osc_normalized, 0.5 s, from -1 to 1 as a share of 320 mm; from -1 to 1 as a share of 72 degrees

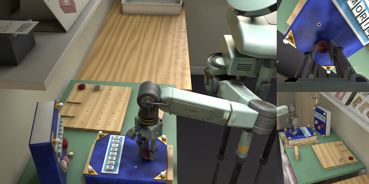R 513 367 97, 0 0 -100, 70 -71 0, 38. Base. Camera 473 1080 867, 8 -81 -58, -100 -10 -1

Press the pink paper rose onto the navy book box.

[0.001, 0.001, -0.016, 0.000, 0.000, 0.000, 0.42, 0.000, 0.000, 0.000]
